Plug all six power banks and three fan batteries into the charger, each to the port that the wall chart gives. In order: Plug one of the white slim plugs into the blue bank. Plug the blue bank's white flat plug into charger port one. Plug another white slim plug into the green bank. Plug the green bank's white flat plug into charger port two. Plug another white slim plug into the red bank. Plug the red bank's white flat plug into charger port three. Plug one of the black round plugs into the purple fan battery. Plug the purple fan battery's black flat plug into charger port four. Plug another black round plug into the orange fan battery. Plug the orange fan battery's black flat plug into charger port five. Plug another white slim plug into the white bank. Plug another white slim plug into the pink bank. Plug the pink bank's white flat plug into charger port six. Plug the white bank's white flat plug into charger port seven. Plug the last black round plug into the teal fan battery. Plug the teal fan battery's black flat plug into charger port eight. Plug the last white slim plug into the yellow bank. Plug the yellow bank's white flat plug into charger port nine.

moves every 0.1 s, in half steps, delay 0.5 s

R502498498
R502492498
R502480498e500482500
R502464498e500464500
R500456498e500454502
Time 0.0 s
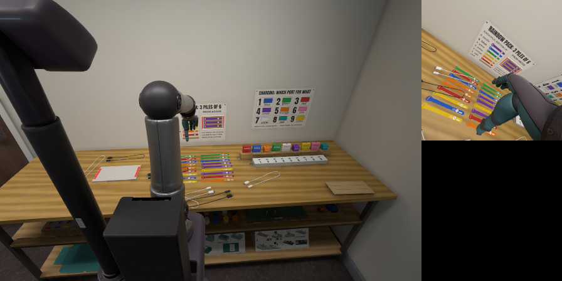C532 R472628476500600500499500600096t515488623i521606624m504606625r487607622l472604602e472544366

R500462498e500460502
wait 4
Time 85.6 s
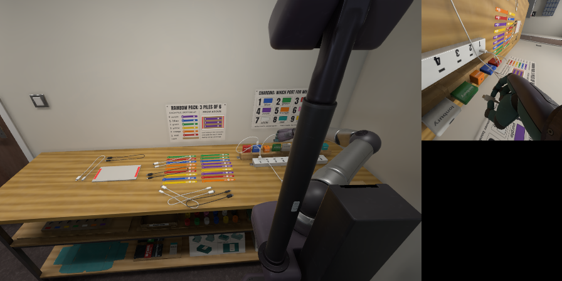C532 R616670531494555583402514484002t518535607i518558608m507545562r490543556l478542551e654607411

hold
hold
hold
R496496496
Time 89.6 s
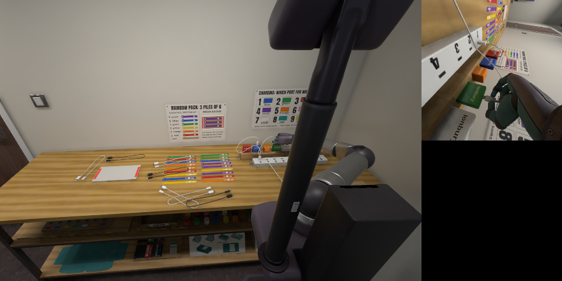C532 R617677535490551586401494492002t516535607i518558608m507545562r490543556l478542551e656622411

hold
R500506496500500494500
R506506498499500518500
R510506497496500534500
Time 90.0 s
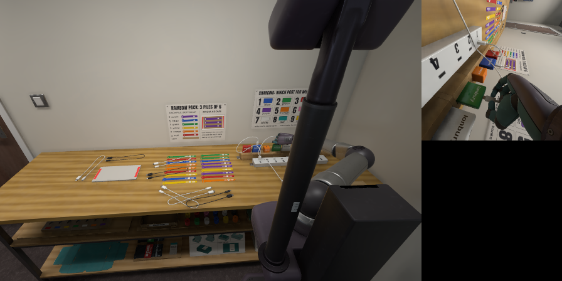C532 R617677535492551586400498492002t516535607i518558608m507545562r490543556l478542551e655621412

R512508499496500544500
R512508499496500540500
R508508498500500528500
R502508498500500506500
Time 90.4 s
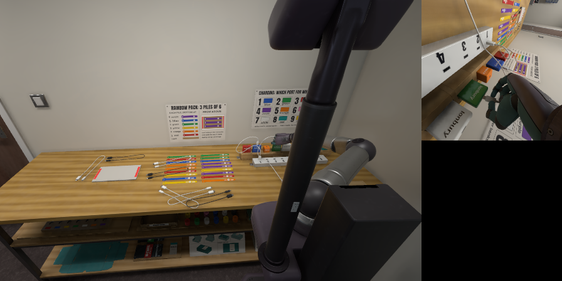C532 R616677535501550586401515493002t515535607i518558608m507545562r490543556l478542551e654614413

R498508496501500482500
R494508496502500466500
R492506496504500458500
R492506496504500462500
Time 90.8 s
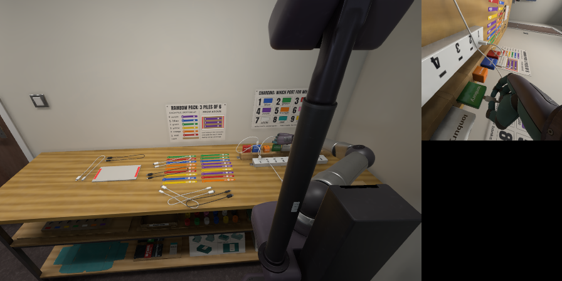C532 R617678535491551585400494492002t515535607i518558608m507545562r490543556l478542551e656622412

hold
R502506498500500494500
R506506498499500514500
R508506498497500524500
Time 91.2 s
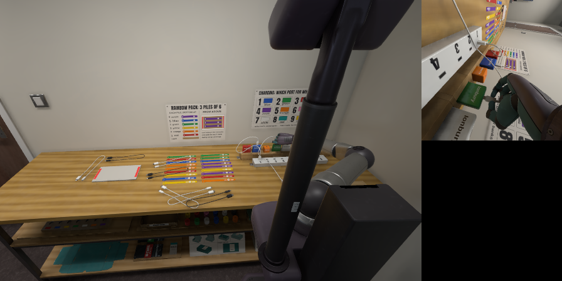C532 R617678535492551586400497492002t515535607i518558608m507545562r490543556l478542551e655621412

hold
Rt506518490i504482486
R504508500
hold
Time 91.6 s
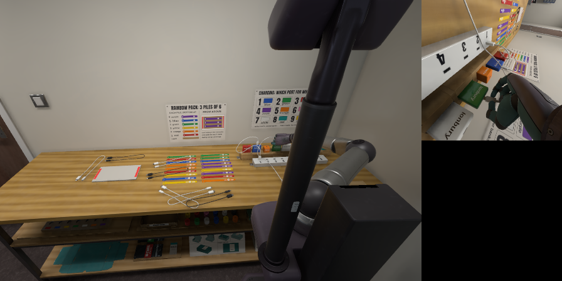C532 R616678535500550586401513492002t515535606i518558608m507545562r490543556l478542551e654615412

hold
hold
R502494498
R504490498
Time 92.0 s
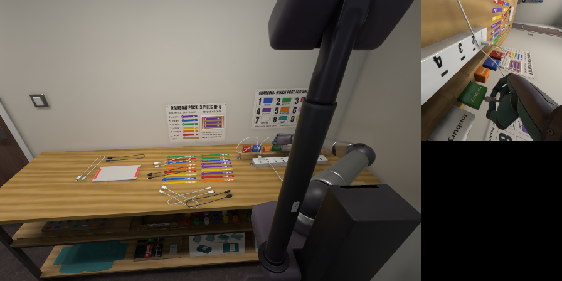C532 R616678535494551586400503492002t515535606i518558608m507545562r490543556l478542551e655619412

hold
hold
hold
hold
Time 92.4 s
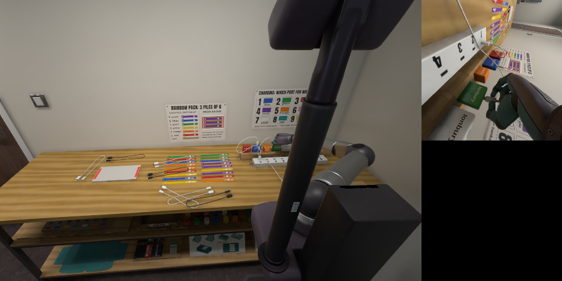C532 R616678535494551586400502492002t515535606i519558608m507545562r490543556l478542551e655620412

hold
hold
hold
R498502498
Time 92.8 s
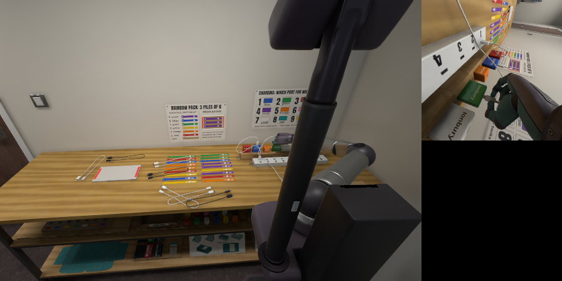C532 R617677535494551586400502492002t518534607i519558608m507545562r490543556l478542551e655619412

R498508498
R498510498
R498512498
hold
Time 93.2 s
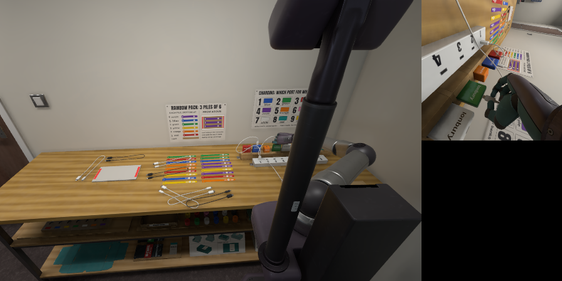C532 R617677535494551586400502492002t518534607i519558608m507545562r490543556l478542551e655619412

hold
hold
hold
hold
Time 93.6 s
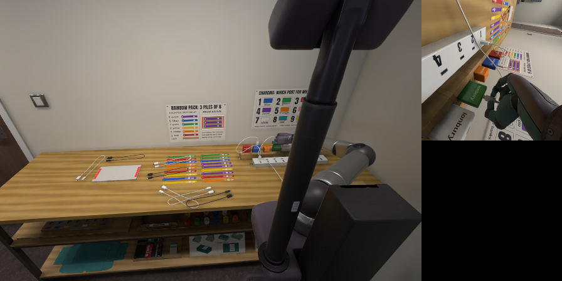C532 R617677535494551586400502492002t518534607i519558608m507545562r490543556l478542551e655619412

R500508496500500502500
R502508498499500512500
R504508498499500524500t505519489i504483488
R506508498497500526500
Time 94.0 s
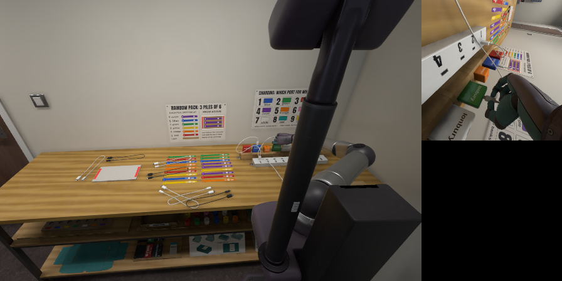C532 R617678535494551586400502492002t517534607i519558608m507545562r490543556l478542551e655620412

hold
R498508498500500496500
R492508498503500474500
R488508497504500458500
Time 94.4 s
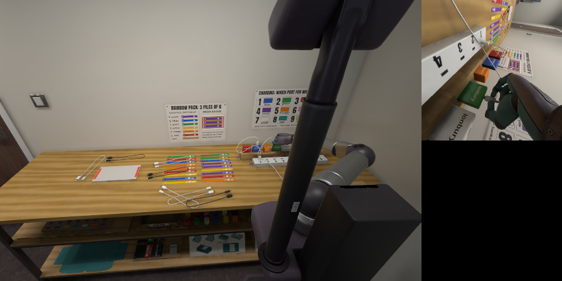C532 R616678535493551586400500492002t517534607i519558608m507545562r490543556l478542551e655620412

R488510497503500452500
R490508497502500462500
hold
R500508496500500504500
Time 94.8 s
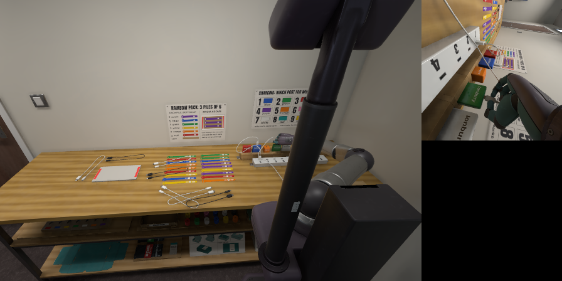C532 R617678535488551585401490492002t519534607i518558608m507545562r490543556l478542551e656625411

R506508498497500526500
R508508498496500542500
R510510497497500548500
R508510498498500538500
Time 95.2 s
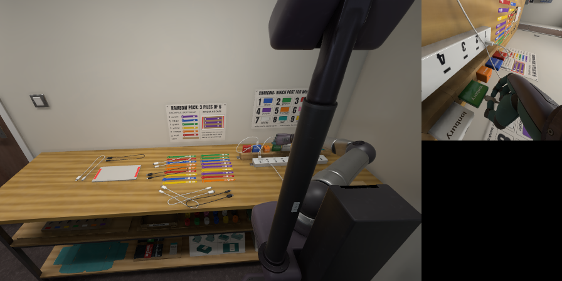C532 R616678535500550586401513492002t519534607i518558608m507545562r490543556l478542551e654615413

hold
R498508498500500496500
R492508498501500474500
R488508499502500458500
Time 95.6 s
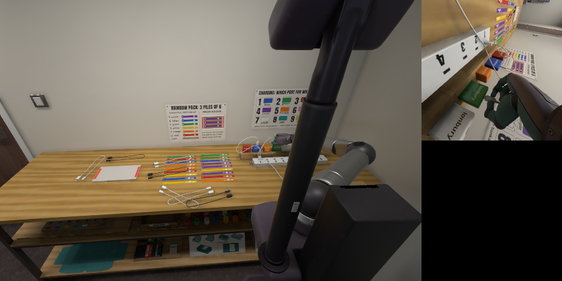C532 R616678535496551586400505493002t519534607i518558608m507545562r490543556l478542551e655619412

R488510497503500454500
R492510496504500464500
R496510496501500480500
R500508496500500504500
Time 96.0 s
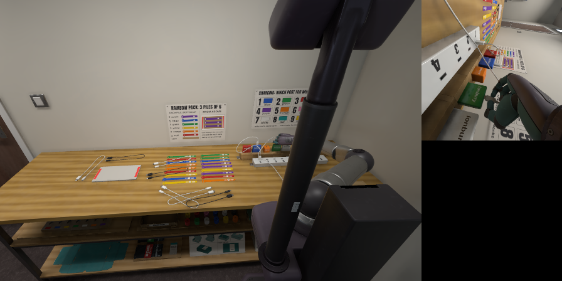C532 R617678535488550586401490493002t519534607i518558608m507545562r490543556l478542551e656625411

R504508498497500522500
R506508498497500526500
hold
hold
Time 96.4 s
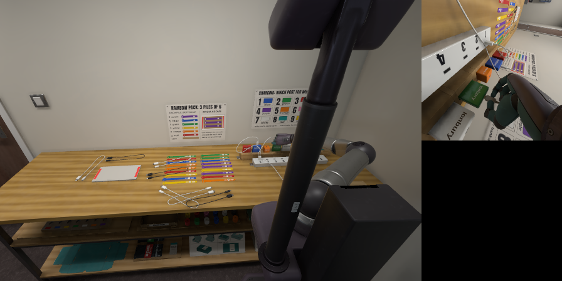C532 R616678535499550586401512493002t519534607i518558607m507545562r490543556l478542551e655616412

Rt502519488i504483489
hold
hold
R500494498
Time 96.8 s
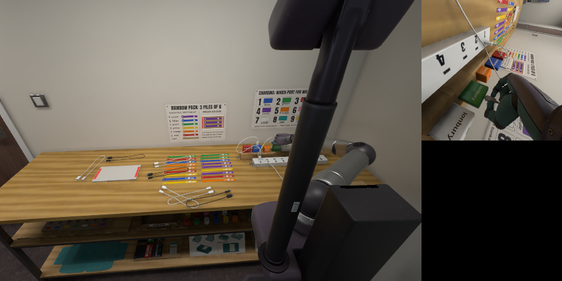C532 R616678535497551586400506493002t519534607i518558607m507545562r490543556l478542551e655619412

R500490498
hold
R498490498
hold
